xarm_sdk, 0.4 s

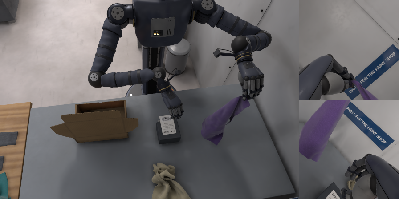R 526 18 201, 34 13 -93, 85 38 36, 26, tips 15 26 124, 21 67 125, 4 67 125, -13 68 121, -28 70 109. L 622 234 482, 72 0 -69, -69 14 -71, 0, tips 12 -46 125, 22 -50 126, 4 -49 126, -12 -47 121, -28 -49 109. Base. Camera 986 -212 1196, -49 9 -87, 14 99 3
right.set_servo_cartesian([525.9, 17.8, 201.4, 158.9, 1.0, 113.6])
right.set_gripper_position(229)
right.move_thumb(14.9, 26.4, 124.3)
right.move_index(20.9, 67.0, 125.4)
right.move_middle(4.0, 67.5, 125.2)
right.move_ring(-12.9, 67.8, 121.4)
right.move_little(-27.7, 70.0, 109.0)
left.set_servo_cartesian([622.2, 234.2, 482.1, -134.2, 5.9, -95.5])
left.set_gripper_position(0)
left.move_thumb(12.5, -45.6, 124.6)
left.move_index(21.7, -50.1, 125.6)
left.move_middle(3.9, -48.9, 125.7)
left.move_ring(-12.3, -47.2, 121.2)
left.move_little(-27.9, -49.2, 109.5)
base.move(0.0, 0.0, 0.0)

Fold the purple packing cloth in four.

right.set_servo_cartesian([525.7, 17.9, 201.5, 158.9, 1.0, 113.6])
right.move_thumb(15.0, 25.9, 124.3)
right.move_index(20.9, 67.1, 125.4)
right.move_middle(4.1, 67.6, 125.2)
right.move_ring(-12.9, 67.9, 121.4)
right.move_little(-27.6, 70.2, 109.0)
left.set_servo_cartesian([607.1, 230.8, 533.9, -129.4, 7.7, -96.2])
left.move_thumb(19.7, -81.3, 106.1)
left.move_index(18.6, -28.7, 115.8)
left.move_middle(4.9, -39.3, 120.5)
left.move_ring(-12.2, -47.0, 121.1)
left.move_little(-27.8, -49.2, 109.5)
